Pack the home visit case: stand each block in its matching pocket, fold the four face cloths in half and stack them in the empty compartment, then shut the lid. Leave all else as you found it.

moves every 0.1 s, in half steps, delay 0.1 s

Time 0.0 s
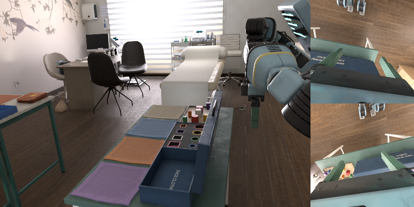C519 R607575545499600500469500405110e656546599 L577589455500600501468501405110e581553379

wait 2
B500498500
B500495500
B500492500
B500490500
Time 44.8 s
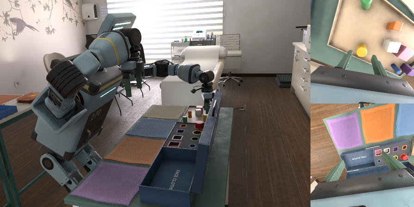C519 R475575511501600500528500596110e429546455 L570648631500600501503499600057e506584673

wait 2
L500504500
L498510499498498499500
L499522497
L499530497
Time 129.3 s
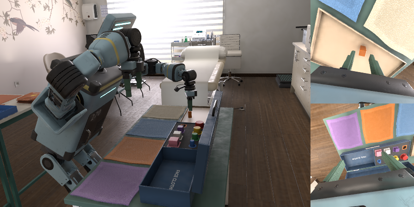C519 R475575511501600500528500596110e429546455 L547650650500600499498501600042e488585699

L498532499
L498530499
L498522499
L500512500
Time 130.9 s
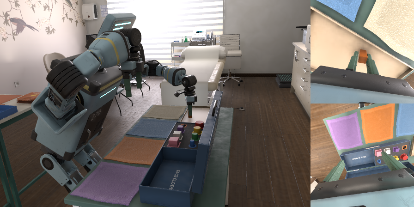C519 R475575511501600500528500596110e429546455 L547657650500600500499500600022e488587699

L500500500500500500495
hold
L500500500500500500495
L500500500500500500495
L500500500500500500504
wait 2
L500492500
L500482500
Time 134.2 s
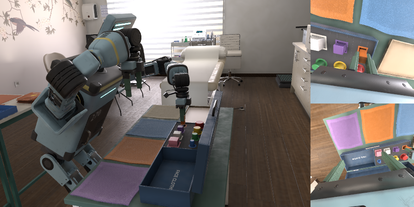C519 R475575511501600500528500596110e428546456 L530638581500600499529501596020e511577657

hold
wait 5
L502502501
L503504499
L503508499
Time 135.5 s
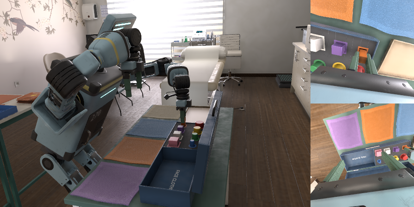C519 R475575511501600500528500596110e428546456 L530641581500600499529501596020e511578656

L500510500
L500512500
L500512500
L500510500
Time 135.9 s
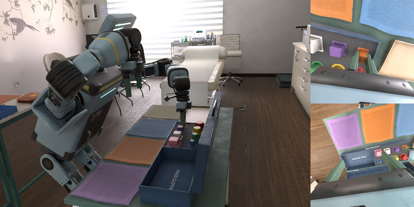C519 R475575511501600500528500596110e428546456 L530643581500600499529501596020e511579656

L500510500
L500510500
L500508500
L500506500
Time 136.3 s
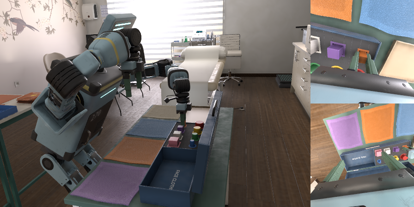C519 R475575511501600500528500596110e428546456 L530646581500600499529501596020e511581656

L500506500
hold
L500500500
hold
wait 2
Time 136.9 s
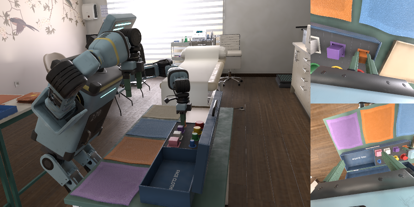C519 R475575511501600500528500596110e428546456 L530646581500600499529501596020e511581656

hold
hold
L500500500500500500514
hold
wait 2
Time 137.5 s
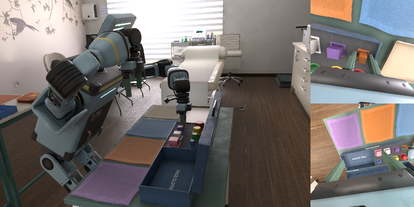C519 R475575511501600500528500596110e428546456 L530646581500600499529501596034e511581656

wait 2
R502506505500502500500 L500494500
R505512510500506500496 L500486500
R508522520500514500500 L500474500
R512534527500520500495 L499464502
R513542534500522500500 L499460510500496500500
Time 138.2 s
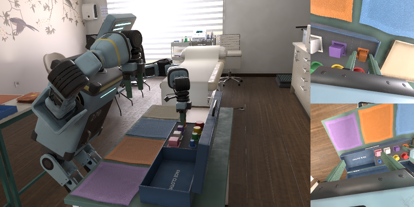C519 R476579515501600500535500594101e431546457 L530641581500600499529501596034e511578657

R515546537500524500496 L496462518500490500500
R516548539500526500500e525496519 L492468529502484501500
R518550540500528500495e531504519 L490476541502476501500
R517548542500528500500 L487484549500472500500
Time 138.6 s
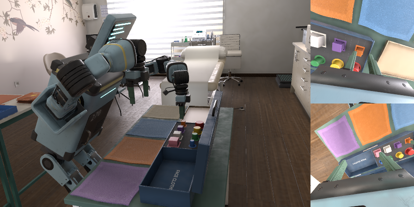C519 R480589523500600500553500585092e438546461 L529634586500600500520500598034e509575663

R515546541500526500496 L487488550499470502500
R513544541501526498500 L485490550499470502500
R511540542501528498496 L484494545500470500504
R509538541500528500500 L482498540502470501500
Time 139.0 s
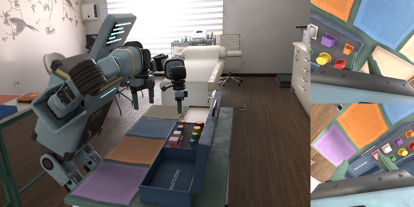C519 R483599532501600500569500572084e445547467 L526631597500600499497501600034e505575674

R506534542500526500496 L481500538502468501504e481492536
R507532541500526500500 L481502536500468500500
R505532540500526500496 L481502536500470500503
R504532542501526498500e522494533 L481504536502470501500
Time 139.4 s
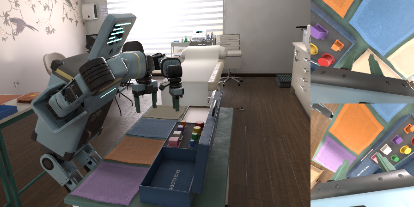C519 R485607541500600499583500556076e451547474 L522631606500600499473501596043e500574682

R504532542503528499497e522494535 L481502536502470501500
R504532542502528501500e523498538 L479502535500470500503
R506532542500526500496 L479502535500470500505
R506532542500526500500 L479502535500470500500
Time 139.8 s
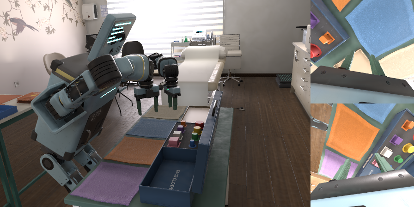C519 R486614551500600500593500537069e456546483 L517632614500600500451500587048e495575689

R505532540500528500496 L481502536500468500503
R505532540501526498500 L481502536500468500500
R506532542501526498496 L479502535501470503500
R504534542500528500500 L479502535501470503500
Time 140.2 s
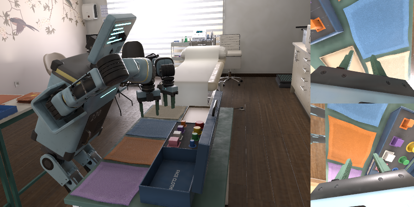C519 R487621560500600500598500517061e461547492 L513632622500600500431500573051e489577697

R504532542500528500500 L481504536500470500505
R504532542500526500500e516502546 L482504534500470500500
R503536541500526500497 L480504533500470500500
R500536542501526498500 L480510527500470500500
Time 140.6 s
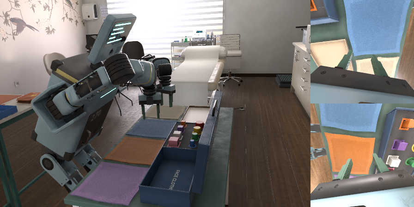C519 R488629570500600500600500496058e465549503 L508633629500600500416500555056e482580704

R498538542501526498500 L479516518502470501500
R498534537500524500500 L480522508502472501500
R498530531502520501500 L483524500500476500500
R498520523502514501500 L488518498500484500500
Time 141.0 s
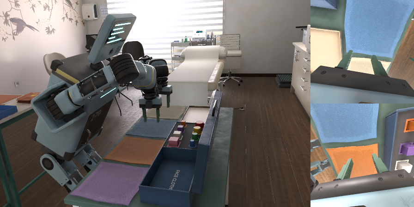C519 R488637578500600500597500477058e468551512 L504637633500600500406500535056e479582706

R497512514500508500500 L492512497500490500500
R500506506501504498500 L497508497
hold
R500500500500500500500
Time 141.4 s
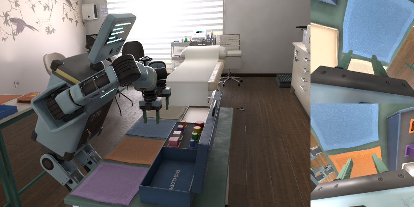C519 R487639581500600500596500471058e469552514 L503639632500600500404500529056e480582706

hold
hold
B494505500
B484513500
R497498503 B476520500
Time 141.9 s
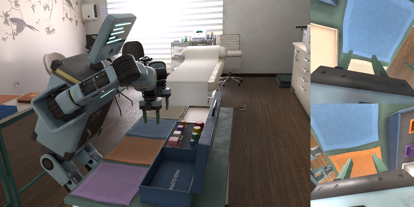C519 R487640582500600501596500472058e467552517 L502639633500600501404499529056e478582709

L495498509 B475522500
B480518500
B489509500
hold
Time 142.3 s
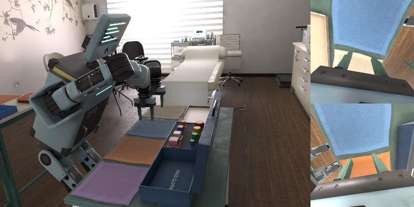C519 R479639594500600500596500472058e461552526 L494639645500600500404500529056e472582718

hold
hold
hold
hold
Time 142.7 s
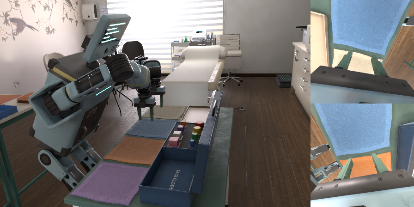C519 R479639593500600500596500472058e461552526 L495639645500600500404500529056e471582719

hold
hold
R500506500 L500506500
R499514502 L502514501
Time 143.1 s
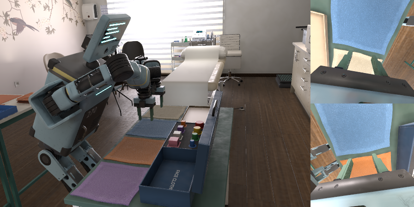C519 R479639593500600500596500472058e461552526 L494639645500600500404500529056e471583719

R497528501500502500500 L503528499500502500500
R497540501 L505540498
R497548501500502500500 L505548498
R497552501e514536507 L505552498500502500500
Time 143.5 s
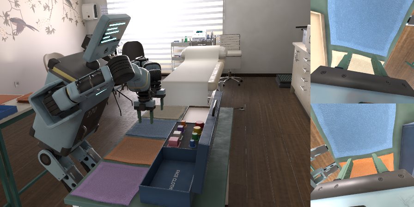C519 R479647594500600500596500471058e463556528 L495646645500600500405500530056e472585718

R497550501500502500500e517546500 L505552498
R497548501e515542501 L505546498
R500538500 L503536499
R498528499 L500528500
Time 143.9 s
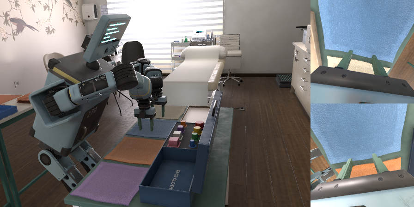C519 R478658594500600500595500469058e466565529 L496657644500600501405500531056e474588717

R500518500 L500520500
R500512500 L500512500
L500504500
hold
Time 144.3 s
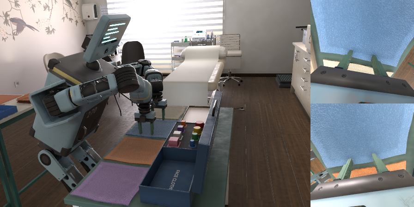C519 R478661594500600500595500469058e466566529 L496661644500600500405500531056e475589716

R500500500
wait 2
R500502500 L500502500
R500504500 L500504500
R500506500 L500506500
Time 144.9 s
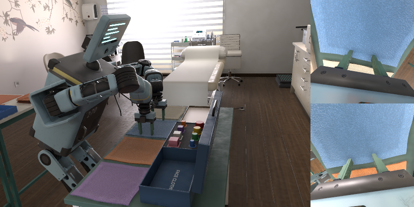C519 R478661594500600500595500469058e466566529 L496661644500600500405500531056e475589717

R500506500 L500506500
R500506500 L500506500
R500506500 L500504500
R500506500 L500504500
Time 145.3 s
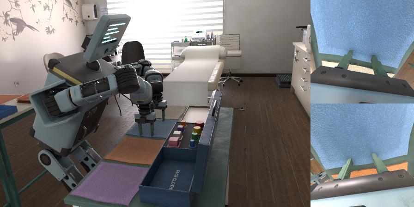C519 R478663594500600500595500469058e466567530 L496663644500600500405500531056e475590716

L500506500
L500506500
L500506500
R500506500
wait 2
R500506500500500500494 L500506500500502500496
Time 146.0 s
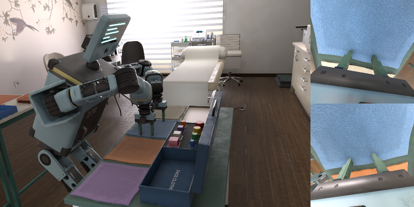C519 R478663594500600500595500469058e466567530 L496663644500600500405500531056e475590716

hold
R498504499 L500504500
hold
R500506500500500500493 L500506500499500502493
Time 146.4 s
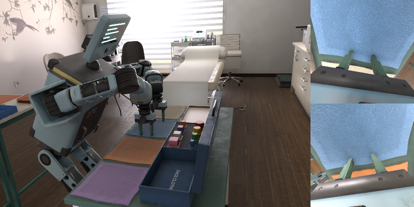C519 R478663594500600500595500469052e466567530 L496663644500600500405500531053e475590716

hold
R500506500499500502494 L500504500500500500493
hold
R500506500500500500493 L499506502500500500493
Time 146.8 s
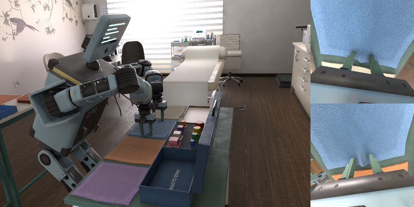C519 R478663594500600500595500469041e466568530 L496663644500600500405500531041e475590716

hold
R498506499500500500493 L499504502499500502494
hold
R500506500500500500493 L500506500502500501493
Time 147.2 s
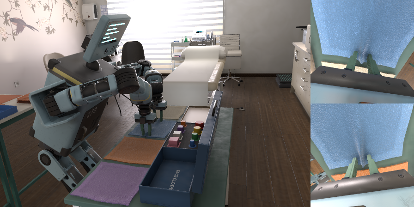C519 R478663594500600500595500469029e466567530 L496663644500600500405500531029e475590716

hold
R501504498499500502493 L499506502500500500493
hold
R498506499500500500494 L499504502500498500493
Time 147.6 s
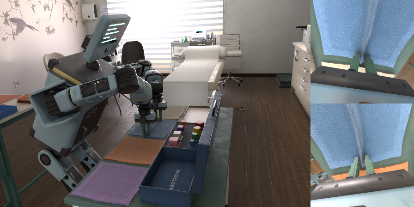C519 R478663594500600500595500469016e466567530 L496663644500600500405500531017e475590716

hold
R498506499500500500497 L500506500500500500497
hold
hold
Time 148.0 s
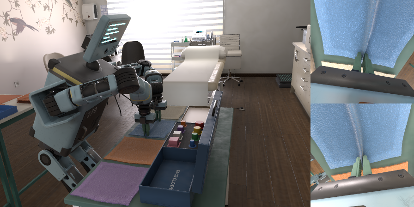C519 R478663594501600501595500469007e466567530 L496663644501600500405501531007e475590716

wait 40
L499504502
hold
L499506502
hold
hold
hold
hold
hold
hold
hold
hold
hold
hold
R500504500 L499504502
R500500500 L499500502
R500494500 L499492502
R500486500 L499484502
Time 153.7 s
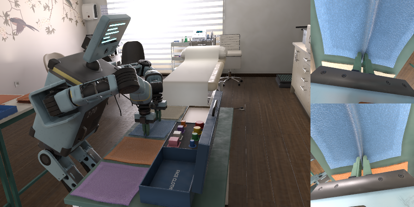C519 R478662594500600500595500469007e466567529 L496663644500600500405500531007e474590717

R500478500500500500495 L500478500502500501495
R500472500 L500474500
R501470498 L500472500
R500468500 L502468501
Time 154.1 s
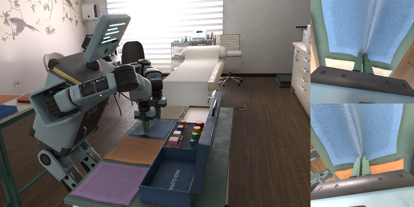C519 R478656594500600500595500469004e465564528 L496657644500600500405500531004e474588717

R500464500 L502464501
R501460498 L500460500
R502458501 L501458498
R502458501 L503458499
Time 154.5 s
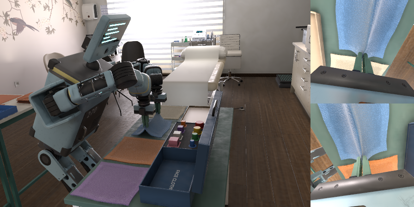C519 R478648594500600501595500469004e464559526 L496648644500600500405500531004e473586718

R502458501 L502458501
R500458500e491476497 L502458501e497482501
R501458498e490474499 L503458499e498480499
R501458498 L501458498
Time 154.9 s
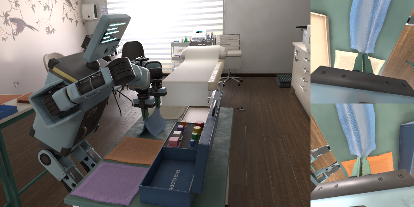C519 R478638594500600500595500469004e462554525 L497638644500600500405500531004e473583718

R503456497 L501458496
R503456492 L503456492
R502454488 L502456488
R502456482 L504456482
